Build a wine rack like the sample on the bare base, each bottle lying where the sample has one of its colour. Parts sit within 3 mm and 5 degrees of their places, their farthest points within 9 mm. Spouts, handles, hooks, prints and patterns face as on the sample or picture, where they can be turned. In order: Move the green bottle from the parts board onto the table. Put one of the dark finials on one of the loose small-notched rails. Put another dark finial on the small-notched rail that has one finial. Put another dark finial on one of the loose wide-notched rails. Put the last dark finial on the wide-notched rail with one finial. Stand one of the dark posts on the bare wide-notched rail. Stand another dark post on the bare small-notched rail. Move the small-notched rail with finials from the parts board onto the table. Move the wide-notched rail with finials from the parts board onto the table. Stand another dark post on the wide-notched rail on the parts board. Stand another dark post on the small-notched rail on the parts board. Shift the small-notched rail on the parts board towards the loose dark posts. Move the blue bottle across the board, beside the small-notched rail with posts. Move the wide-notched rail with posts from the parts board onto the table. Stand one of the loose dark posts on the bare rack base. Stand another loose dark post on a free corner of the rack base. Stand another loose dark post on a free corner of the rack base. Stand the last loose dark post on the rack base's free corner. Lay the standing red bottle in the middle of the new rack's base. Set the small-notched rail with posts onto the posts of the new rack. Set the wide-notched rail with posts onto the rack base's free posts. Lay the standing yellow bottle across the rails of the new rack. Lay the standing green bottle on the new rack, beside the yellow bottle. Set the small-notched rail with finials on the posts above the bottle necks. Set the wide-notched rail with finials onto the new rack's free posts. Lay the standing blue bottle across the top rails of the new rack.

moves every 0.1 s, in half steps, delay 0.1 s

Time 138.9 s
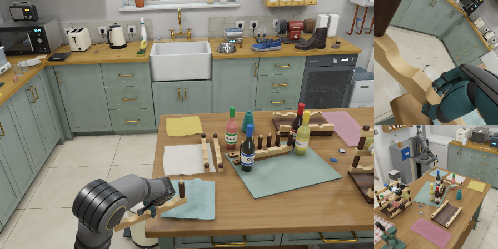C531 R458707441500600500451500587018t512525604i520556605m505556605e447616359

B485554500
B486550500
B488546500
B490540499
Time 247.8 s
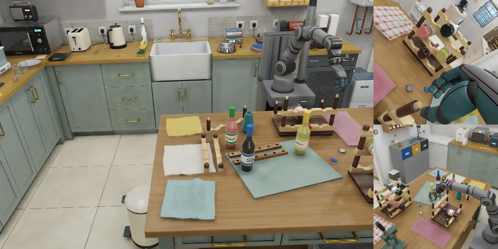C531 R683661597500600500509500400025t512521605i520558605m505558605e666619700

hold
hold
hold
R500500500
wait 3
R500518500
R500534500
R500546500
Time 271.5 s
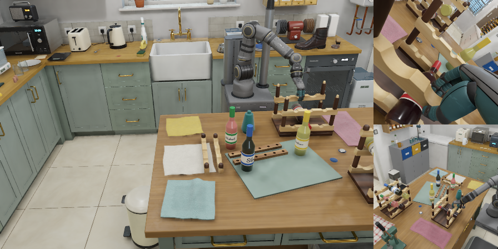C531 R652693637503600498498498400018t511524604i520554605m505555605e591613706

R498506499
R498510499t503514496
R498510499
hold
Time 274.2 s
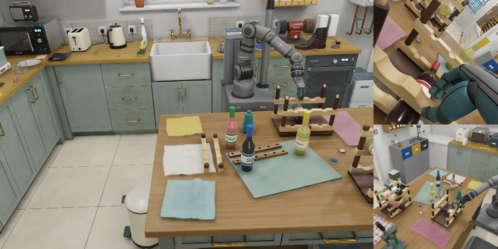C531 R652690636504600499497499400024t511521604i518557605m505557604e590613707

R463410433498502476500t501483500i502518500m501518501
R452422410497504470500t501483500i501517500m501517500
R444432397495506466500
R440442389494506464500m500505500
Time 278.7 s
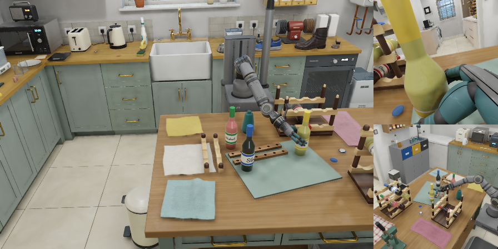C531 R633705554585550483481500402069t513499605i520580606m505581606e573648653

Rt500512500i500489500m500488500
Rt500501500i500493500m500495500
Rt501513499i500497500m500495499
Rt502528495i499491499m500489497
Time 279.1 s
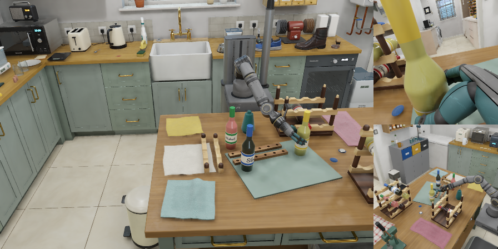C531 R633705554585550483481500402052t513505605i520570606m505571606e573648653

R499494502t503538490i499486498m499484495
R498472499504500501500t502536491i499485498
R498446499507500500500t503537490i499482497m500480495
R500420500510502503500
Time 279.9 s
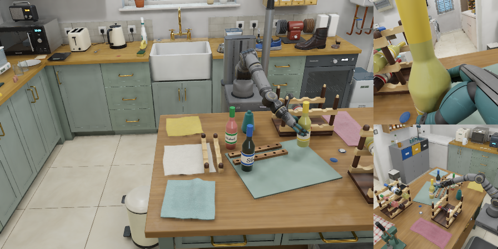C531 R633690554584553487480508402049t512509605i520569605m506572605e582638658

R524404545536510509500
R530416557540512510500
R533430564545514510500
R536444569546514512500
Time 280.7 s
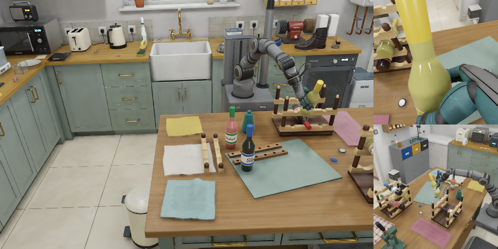C531 R644666574576565505465547419049t512509605i521569605m506572605e599627672

R516480579546510512500
R508484580546510512500
R500490582545510510500
R491494583545510510500
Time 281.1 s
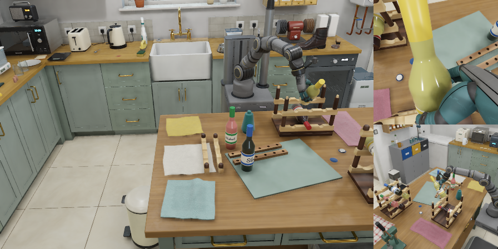C531 R647662590571568518454565439049t514510605i520570605m505572605e602626674

R480500585546510509500
R472506586547510510500
R466512587547510510500
R462522586547510510500
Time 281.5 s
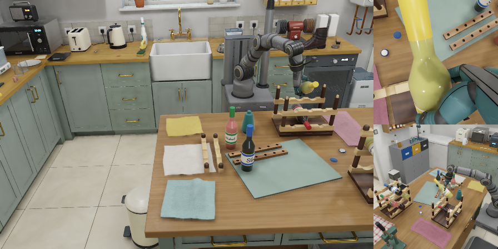C531 R644662603569566529447574458049t514510605i520570605m505572605e601624677

R461532583545510510500
R467548572543508509500
R472562559538506508500
R480572540531506505500
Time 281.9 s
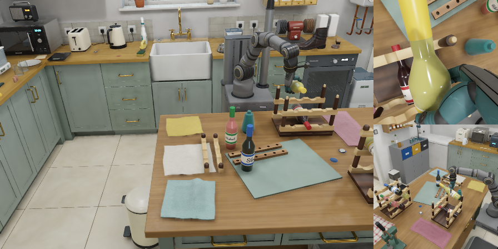C531 R637667617567562541439577482049t515510605i520570605m505572605e599622681

R487572525524504505500t501536490i498482497
R492566514516504505500
R495556506510502503500
R496536502506502502500
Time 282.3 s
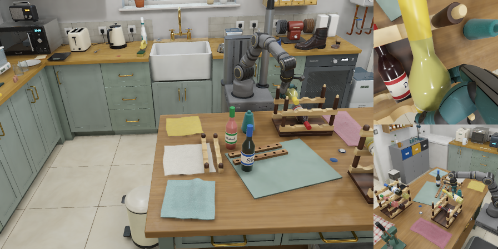C531 R635679623566557549436577497049t515510605i520570605m505572605e600623679

R498516499
hold
hold
hold
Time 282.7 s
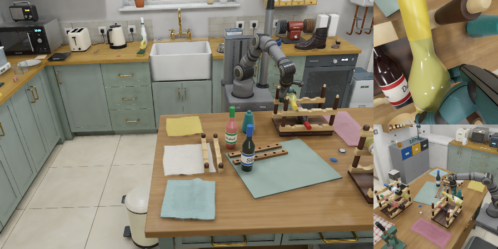C531 R634684623566556550436576499049t515510605i520570605m505572605e601624678

R499506502503494500500
R500514500507488500500
R501518498510484500500
R501516498509486502500t500536489e518520479
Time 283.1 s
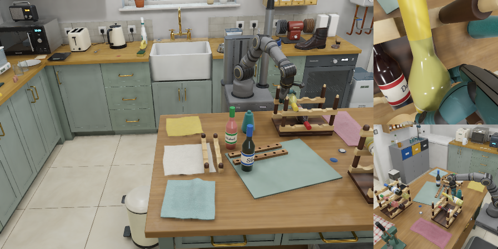C531 R635686624564555554435576499049t515510605i520570605m505572605e601624677

R498512499504490501500
R498508499
R497506500
R497506500
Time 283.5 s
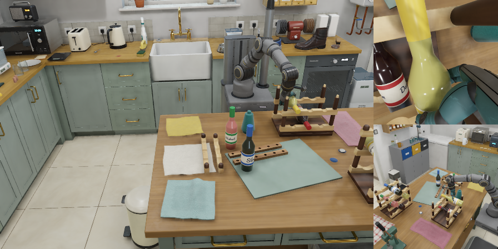C531 R635689624560554559435576497049t513510604i520570605m505572605e604627674

hold
hold
hold
R498500499500500493500
R498500499501500488500
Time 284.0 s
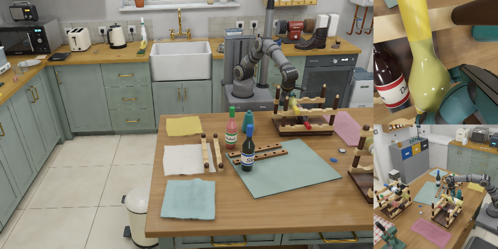C531 R635689624561553559436577497048t514509604i520569605m505571605e603627674

hold
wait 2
Rt500528494i499487499m501485497
Rt500510499i500496500m500495499
Rt500499500i500501500m500501500
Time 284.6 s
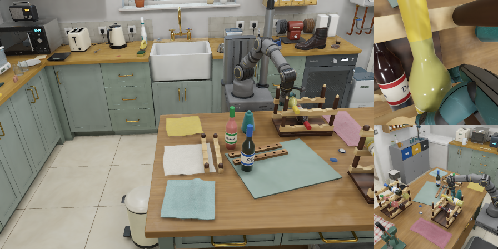C531 R635689624563550559439579498050t514508604i520570605m505572605e603627673

Rt500499500i500501500
Rt500499500i500502500m500501500
Rt500499500i500502500m500502500
Rt500495500i500505500m500506500
Rt500490499i500510500m500511500
Rt499493500i500507500m500507500
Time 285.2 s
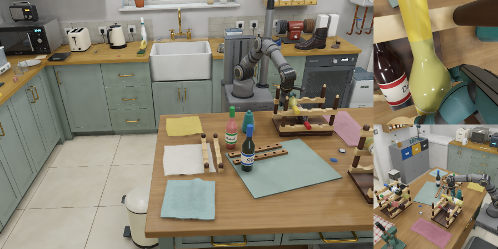C531 R635689624563550559439579498060t514504604i520575605m505577605e603627674

Ri500502500m500502500
Rt499500500i500499500m501498500
Rt500501500m501497500
hold
Rm500499500
R495498496
R481486486
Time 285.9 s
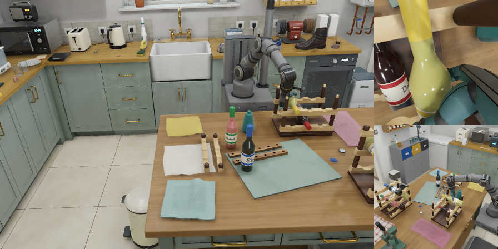C531 R635689624563550559439579498068t513499604i520579605m506580605e603627674

R462474470
R448462457
R437458454500496500500t500498500i500502500m500502500
R422458460502490504500t500496500i500504500m500504500
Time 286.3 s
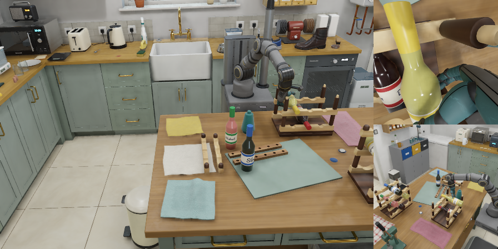C531 R629684618563550559439579497068t513499604i520579605m506580605e601629669

R407460474504484508500
R392466495508474513500
R382474512509466519500
R379480523510462520500
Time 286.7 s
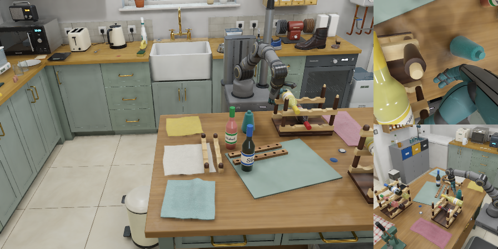C531 R612678614553552567435576492076t513495604i520583605m506583605e597632665

R381482524509460522500
R389488516508460523500
R403492503504458525500
R422500488501458526500
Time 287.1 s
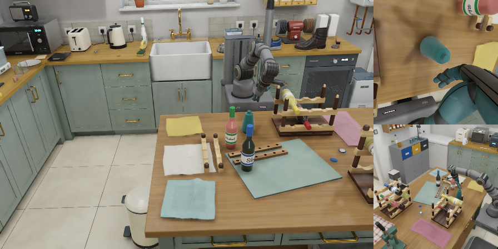C531 R593675618532554578430569482076t513495604i520583605m506583605e595631666

R437504474498458526500
R451508462495458526500
R460512453491460526500
R470514446488460526500
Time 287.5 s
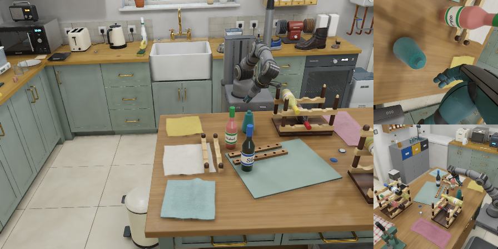C531 R579676613500557582427556461076t513495604i520583605m506583605e597633664

R477518441487462525500
R482520437487460525500
R487522433487460525500
R488520432484462525500
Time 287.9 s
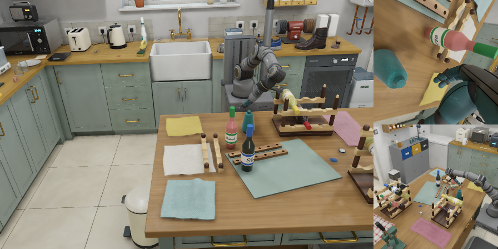C531 R575679604475561575430543442076t513495604i520583605m506584605e599635663

R488522432484462525500
R488522432485462524500
R489524435485460524500
R489524435485460524500
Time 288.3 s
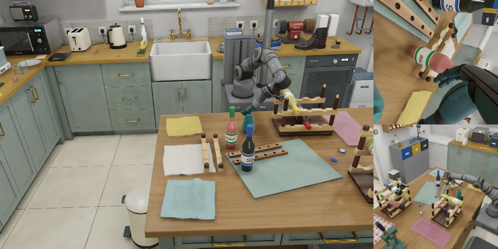C531 R572683591450561561441527424076t513495604i520583605m506584605e602638661

R487524433485460524500
R487522433485462524500
R486526435485462524500
R480536443486464522500
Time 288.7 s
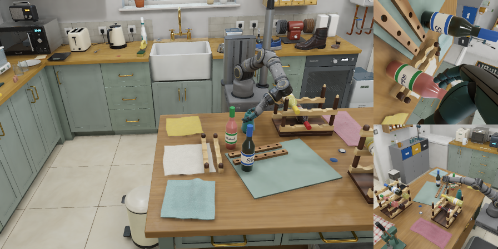C531 R570687579429557541458512410076t513495604i520583605m506584605e605641660

R473548453489468519500
R469558472492480511500
R470556490495490506500
R479540502
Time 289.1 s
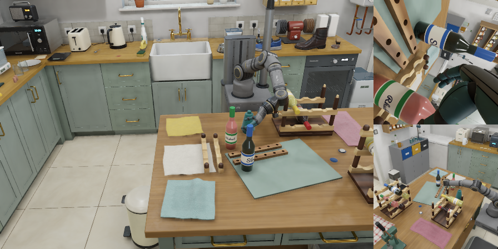C531 R565696569416550522475501403076t513495604i520583605m506584605e608645659

hold
hold
R497500500
hold
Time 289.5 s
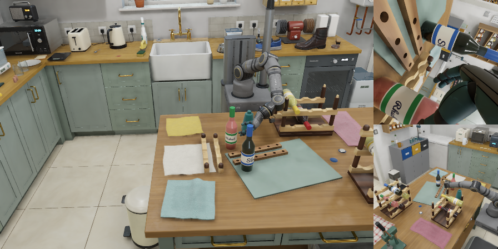C531 R563699569416550521476500403076t513495604i520583605m506584605e608645659

hold
hold
R497500500
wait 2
R480510503
R462520507
R449528512498500499500
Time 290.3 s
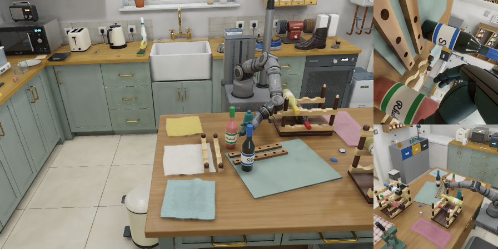C531 R560701570416550521476500403076t513495604i520583605m506584605e608645658

R445530514
R448528514
R453526513
R468516509
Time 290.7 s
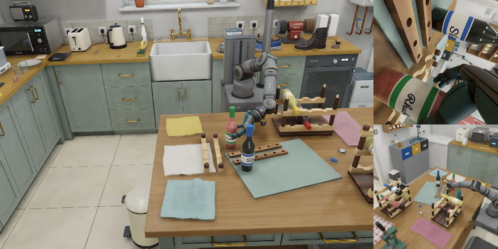C531 R552706572416550521476500403076t513495604i520583605m506584605e607646658

R484508505
hold
Rt500504500i500497500m500497500
Rt500510500i500491500m500491500
Rt500513500i500488500m500488500
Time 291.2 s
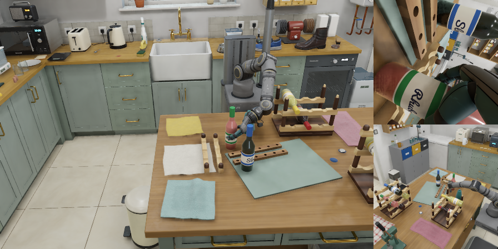C531 R550707573416550521476500403074t513496604i520583605m506583605e606646657

Rt500512500i500488500m500488500
Rt500513500i500488500m500488500
Rt500506500i500498500m500499500
Rt501520498i499492500m500494499
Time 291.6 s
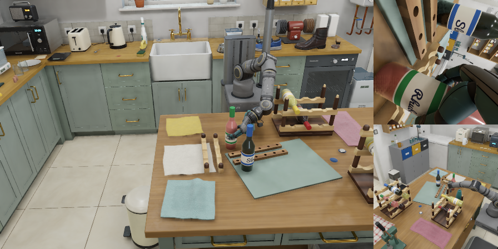C531 R550707573416550521476500403051t513507604i520571605m506570605e606646657

Rt502534493i498486499m499489497
R498496499501498498500t503536491i498482498m499486496
R498474499502496497500t503536490i498479497m499483495
R498448499504494495500
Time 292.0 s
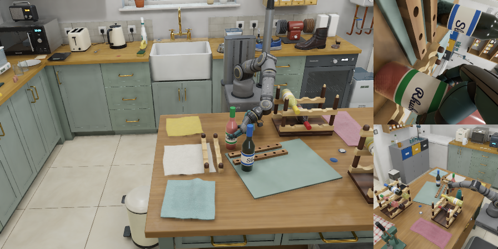C531 R550707573416550521476500403048t513510604i520572606m505570605e606645658

R499424502505494494500
R500410503506492492500
R502404504507490490500
R506402505507488488500
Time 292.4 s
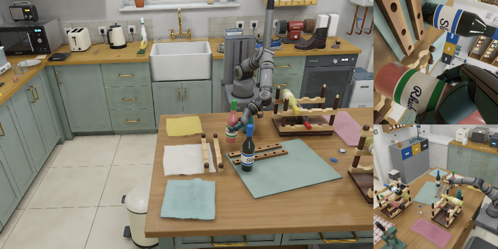C531 R550695572417553519481504402048t514510605i519572606m505569605e603639661

R514402508509486484500
R523402512510484483500
R537404517514480478500
R549406521516476475500t500535490
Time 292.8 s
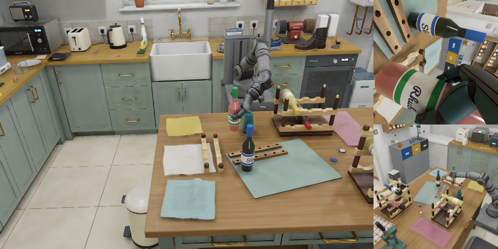C531 R553679574421560515490512401048t514510605i519572606m505569605e597629668

R560416527517472473500
R568428530519470471500
R574442532520470470500
R577452534521472471500
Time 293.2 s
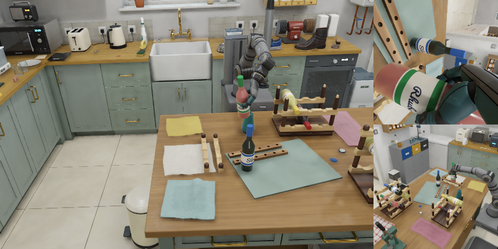C531 R564665578430570509509522403048t514510605i519572606m505570605e592622676

R581462535520472470500
R583468536520472470500
R583472536520470470500t500535490i499479497m500483496
R583474536521470468500
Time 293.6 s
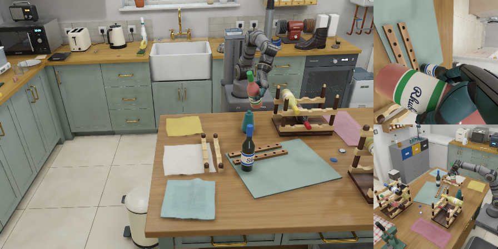C531 R580659585443582507533531411048t513510605i519572606m505570605e589619682

R584476534521470468500
R584478534521472468500
R586482536521472471500
R586488536521472471500
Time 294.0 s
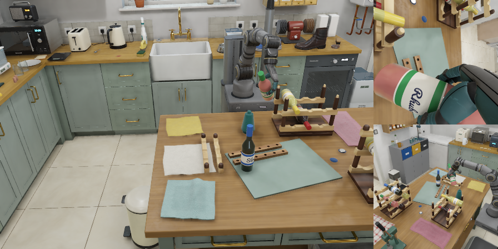C531 R593655591455589508552534421048t511510604i520572606m505570605e589619682

R586494536520472470500
R587498534521470468500
R588504535521470468500
R590510536522472469500
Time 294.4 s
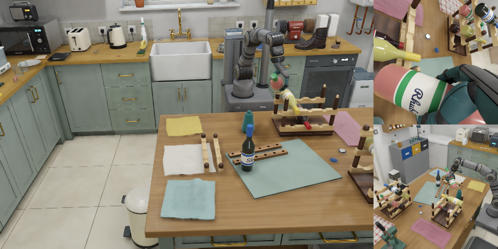C531 R611655598471595514573531439048t510510604i520572606m505570605e589620681

R592518537521472471500
R592524537521472471500
R592530537520472470500t505534490
R593536539521472468500
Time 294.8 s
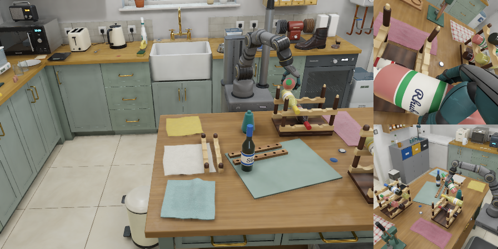C531 R625658605483596521585525454048t510510604i520572606m505570605e590621679

R596540538521472468500
R596542538521470468500
R596544538520470470500
R596546538520472470500
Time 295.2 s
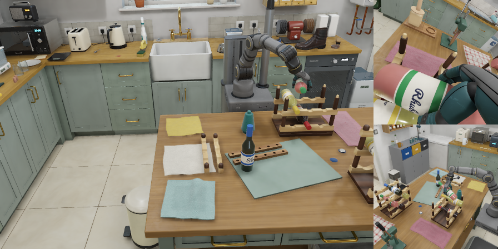C531 R642666612496595531595513473048t511510604i520572606m505570605e591623676

R596546538520472470500
R596546538520472470500t506535490
R592544537519472471500
R584546534517474473500
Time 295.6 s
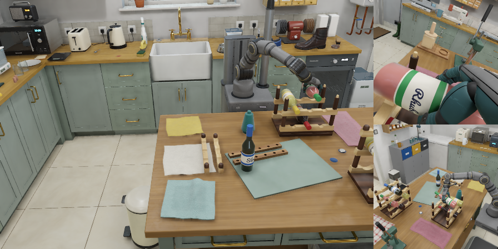C531 R660675619506590543600498491048t511510604i520572606m505570605e595628669

R559548524513482479500
R531548512508490489500
R509532504
hold
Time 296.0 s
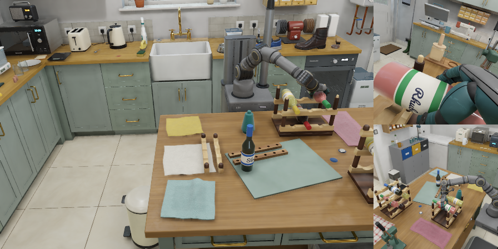C531 R670684624510586550599488501048t512510604i520572606m505570605e598635662

hold
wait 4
R496494502
hold
hold
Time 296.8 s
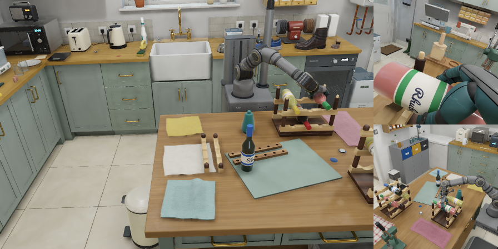C531 R670685624510586550599488501048t512510604i520572606m505570605e598635663

hold
R497504498
R498512499501502498500
R497518500502502497500
